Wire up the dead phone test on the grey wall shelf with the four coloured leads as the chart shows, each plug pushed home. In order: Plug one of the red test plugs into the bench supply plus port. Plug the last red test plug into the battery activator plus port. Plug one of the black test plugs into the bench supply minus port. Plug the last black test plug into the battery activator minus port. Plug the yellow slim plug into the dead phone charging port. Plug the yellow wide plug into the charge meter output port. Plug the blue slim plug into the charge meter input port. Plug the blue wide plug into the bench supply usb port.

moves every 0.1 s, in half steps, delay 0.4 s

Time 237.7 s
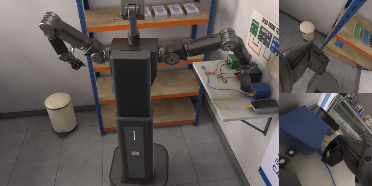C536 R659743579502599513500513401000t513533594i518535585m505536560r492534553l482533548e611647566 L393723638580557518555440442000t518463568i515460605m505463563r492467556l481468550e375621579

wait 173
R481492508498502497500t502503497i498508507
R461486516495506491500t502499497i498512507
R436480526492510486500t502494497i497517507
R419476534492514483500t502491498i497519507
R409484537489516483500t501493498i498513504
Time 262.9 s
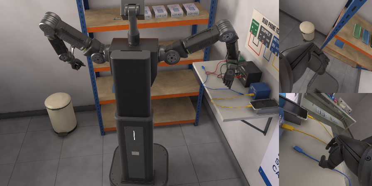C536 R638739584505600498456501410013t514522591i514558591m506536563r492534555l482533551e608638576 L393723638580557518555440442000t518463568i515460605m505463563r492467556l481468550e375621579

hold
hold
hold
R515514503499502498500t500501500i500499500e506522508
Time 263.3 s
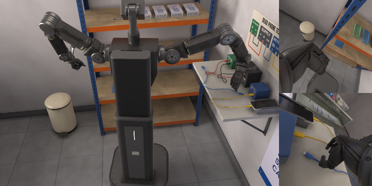C536 R646741580500600500450500413013t514522591i514558591m506536563r492534555l482533551e611644578 L393723638580557518555440442000t518463568i515460605m505463563r492467556l481468550e375621579

R529530505499504498500t500503499i500498499m500500499l500500499e511542514
R535544505t500501500i500499500m500501500e515558519
R531548503502504499500t500502499i500498500m500500499e514558514
R518542501t500499500i500500501m499500500e510546510
R509534498e506532508
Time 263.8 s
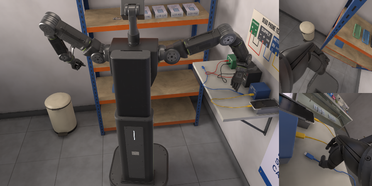C536 R647741580500600500450500413013t514522591i514558591m506536563r492534555l482533551e611645578 L393723638580557518555440442000t518463568i515460605m505463563r492467556l481468550e375621579

hold
R499508498
hold
hold
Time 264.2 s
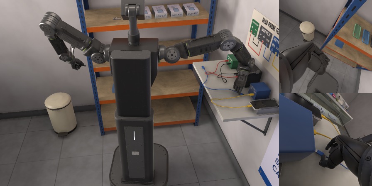C536 R653749581500600500448500415010t515524590i514556591m505536562r492534555l482533550e614655581 L393723638580557518555440442000t518463568i515460605m505463563r492467556l481468550e375621579

hold
Rt500505500i500495500
hold
Ri500495500
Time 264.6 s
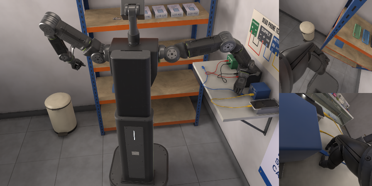C536 R653752580500600500448500415011t514523590i514556592m505536562r492534555l482533550e614657581 L393723638580557518555440442000t518463568i515460605m505463563r492467556l481468550e375621579

Ri501495500
Ri501495500
Rt500501500i501495500
Rt500499499i500498498
Rt501504497i501495496m501500499r500500498l501501499
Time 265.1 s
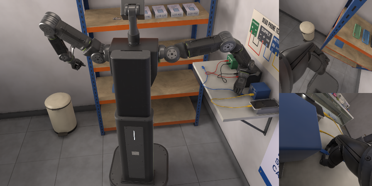C536 R653752580500600500448500415005t514527590i515552592m505536562r492534555l482533550e614657581 L393723638580557518555440442000t518463568i515460605m505463563r492467556l481468550e375621579

Rt501509495i501491494m501500497l501500498
Rt502511495i502491495r500500498
Rt501511496i502490496m500500497r500500498l501500498
Rm500500497r500500498l501500498
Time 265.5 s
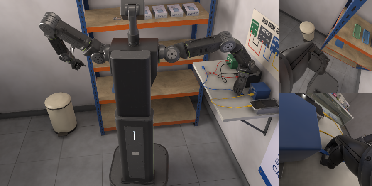C536 R653752580500600500448500415004t514526590i515549592m505536562r492534555l482533550e614657581 L393723638580557518555440442000t518463568i515460605m505463563r492467556l481468550e375621579

Ri501490495r500500498
Ri500489494m500500497r500500498l500500498
Ri499489493r500500498l500500498
hold
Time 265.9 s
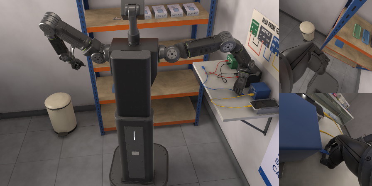C536 R653752580500600500448500415001t515529589i517548591m506536559r492534553l483533547e614657581 L393723638580557518555440442000t518463568i515460605m505463563r492467556l481468550e375621579

Rt503510495m500500498r500500498l500501498
hold
Rt503509496
Rt501504499i499495498m500500501l500499500
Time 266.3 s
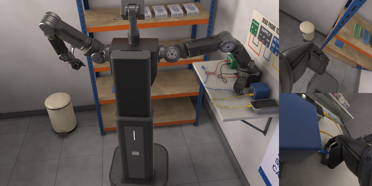C536 R653752580500600500448500415000t514529589i518547592m506536555r492534550l482533545e614657581 L393723638580557518555440442000t518463568i515460605m505463563r492467556l481468550e375621579

Rt500499500i499500500r500500501l500499501
Ri500501500
Rt500498500i501502500
Rt500498500i501502500
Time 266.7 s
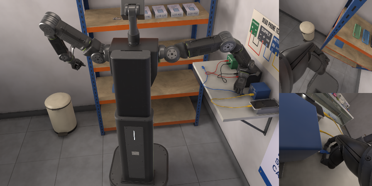C536 R653752580500600500448500415000t514529589i519547592m506536554r492534549l482534544e614657581 L393723638580557518555440442000t518463568i515460605m505463563r492467556l481468550e375621579

Rt500496500i500506499m500500502r500500501l500500501
Rt500495500i498507499m500500504r500500502
Rt501497501i497505500m500500505l500501503
Rt501500501i497502500m500500505r500500502l500500503
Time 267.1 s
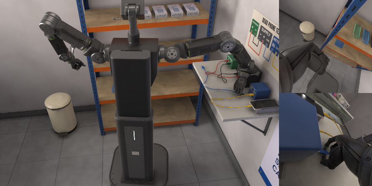C536 R653752580500600500448500415004t514527590i520549592m506536555r492534550l482533545e614657581 L393723638580557518555440442000t518463568i515460605m505463563r492467556l481468550e375621579

Rr500500502
Ri498500500
Ri498500500r500500502l500500501
Rm500501501l500500501
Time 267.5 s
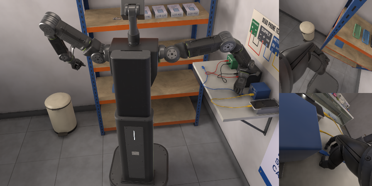C536 R653752580500600500448500415011t514522590i517556592m506536559r492534551l482533546e614657581 L393723638580557518555440442000t518463568i515460605m505463563r492467556l481468550e375621579

Rr500500502l501500501
Rl501500501
hold
Rl500500501
R500498500502496503500
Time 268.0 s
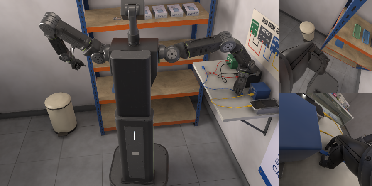C536 R653752580500600500448500415010t514523591i515556592m506537562r492534554l482533549e614657581 L393723638580557518555440442000t518463568i515460605m505463563r492467556l481468550e375621579

R500498500502494506500e499502506
R500498500505492509500
R498498501505490509500e500502513
R498498501505490509500
R498496501503490508500
R499496498503492508500e499500508
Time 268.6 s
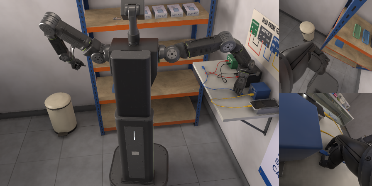C536 R653752581499600501449500414010t514523591i514556592m506537562r492534555l482533550e614658581 L393723638580557518555440442000t518463568i515460605m505463563r492467556l481468550e375621579

R499498498502494506500
hold
R500498500501498502500
R499498498
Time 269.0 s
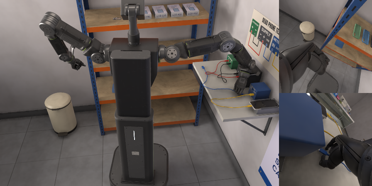C536 R653752581493600503454500411010t514523591i514556592m506537562r492534555l482533550e614658583 L393723638580557518555440442000t518463568i515460605m505463563r492467556l481468550e375621579

hold
hold
hold
hold
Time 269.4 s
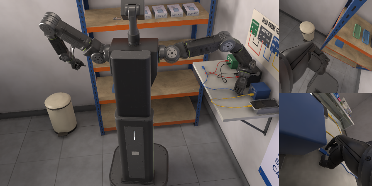C536 R653751581490599504457500410010t514524591i514556592m506537562r492534555l482533550e614658584 L393723638580557518555440442000t518463568i515460605m505463563r492467556l481468550e375621579

Rt500504500i500495500
Rt500505500
Ri501495500
Ri501495500
Ri501495500
Rt500498499i500498499
Rt501503497i501495496m500500498r500500499l500500499
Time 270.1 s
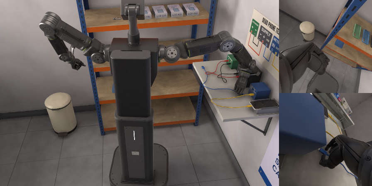C536 R653751581490599504457500410006t514526591i515552592m506537562r492534555l482533550e614658583 L393723638580557518555440442000t518463568i515460605m505463563r492467556l481468550e375621579

Rt501509495i501492494m500500497r500500497l500500498
Rt502511494i502491494l501500498
Rt501511495i502490495m500500497l501500498
Ri502490496m500500497r500500498l501501498
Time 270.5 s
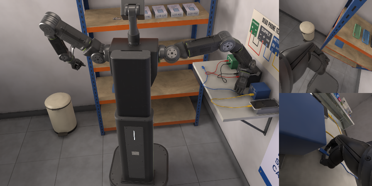C536 R653751581490599504457500410004t514527591i515549593m506537562r492534555l482533550e614658583 L393723638580557518555440442000t518463568i515460605m505463563r492467556l481468550e375621579

Rt501510496r500500498l500500498
Ri501490495m500500497r500500498l500500498
Ri499490494r500500498l500500498
hold
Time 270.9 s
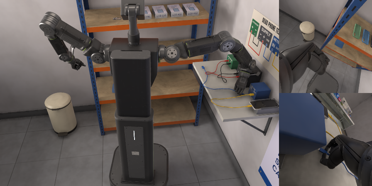C536 R653751581490599504457500410001t515529589i516548590m506537559r492534553l483533548e614658583 L393723638580557518555440442000t518463568i515460605m505463563r492467556l481468550e375621579

Rt503509496m500500498r500500498l500500498
hold
R497488500t505509496i495491493m500500498r499501498l500501499
R496472498
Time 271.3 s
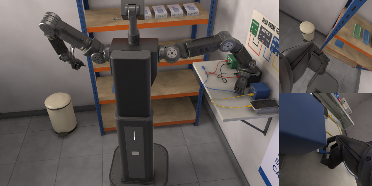C536 R653751581490599504457500410000t513529589i522546592m506537556r492534550l482533546e614658583 L393723638580557518555440442000t518463568i515460605m505463563r492467556l481468550e375621579

R496464498498496497500
R496468495495490494500
R498476494494486492500i501490494m500501499r500501499l500501499
R501486494494484489500
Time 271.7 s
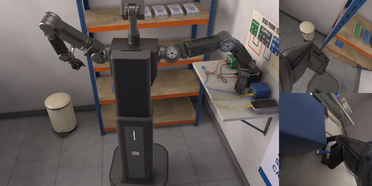C536 R653751581490599504457500410000t513530589i522546591m506537554r492534548l482533544e614657584 L393723638580557518555440442000t518463568i515460605m505463563r492467556l481468550e375621579

R502494493494482489500
R502496493491482489500
R502498493491480489500
R503498495491480489500e488484527
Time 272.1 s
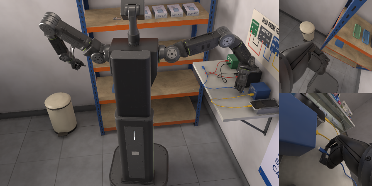C536 R652746581493600502461499408001t517529589i516547591m506537553r491535547l482534543e612651586 L393723638580557518555440442000t518463568i515460605m505463563r492467556l481468550e375621579

R503498495491482489500
R501496494491482489500
R502496493493482488500
R502496493493482488500
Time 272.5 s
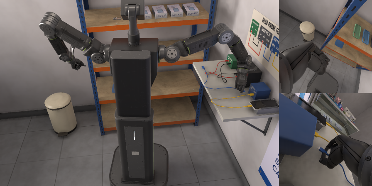C536 R653745579500600497471497404002t517529589i515547591m506538552r491535547l482535543e610648589 L393723638580557518555440442000t518463568i515460605m505463563r492467556l481468550e375621579

R508498494494484489500
R515500496495488494500
R517500499
R512500498
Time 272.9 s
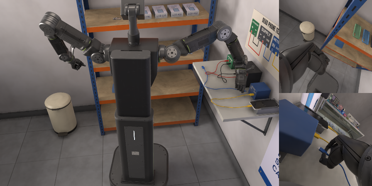C536 R654745579507599492482494402002t517529589i515547591m506538552r491535547l482535543e609645593 L393723638580557518555440442000t518463568i515460605m505463563r492467556l481468550e375621579

hold
hold
hold
Rt500510496i502490493r500501500
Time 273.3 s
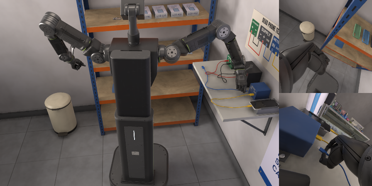C536 R656745578512599490489491401002t517529589i515547591m506538552r491535547l482535543e608645596 L393723638580557518555440442000t518463568i515460605m505463563r492467556l481468550e375621579

hold
R499500498500496497500t500508497i502490494
R502500499500492497500i500491494
R502498499500490497500t501507497
R502498499499488498500i502493495
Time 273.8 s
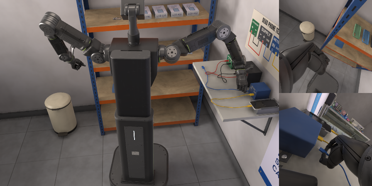C536 R657745578512599490490491401002t517529589i516547591m506538552r491535547l482535543e608646596 L393723638580557518555440442000t518463568i515460605m505463563r492467556l481468550e375621579

R502498499499488498500i500492495
R500498497500488500500
R500498497502488499500i499493496
R502498499500488497500
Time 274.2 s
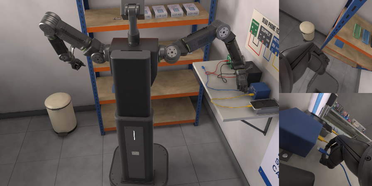C536 R657745578514599490493491401002t516528590i518547591m506538552r492536547l482535543e608645596 L393723638580557518555440442000t518463568i515460605m505463563r492467556l481468550e375621579

R502500499500488497500
R502498499500486497500
R500498497499488498500
R502498499499488498500
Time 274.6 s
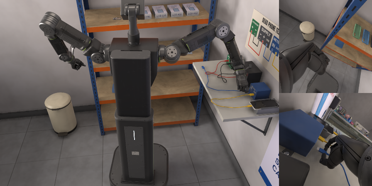C536 R658745578515598491500491400002t516528590i517547591m506538552r492536547l482535543e607644597 L393723638580557518555440442000t518463568i515460605m505463563r492467556l481468550e375621579

R502500499499488498500
R502500499502488499500
R500498497
hold
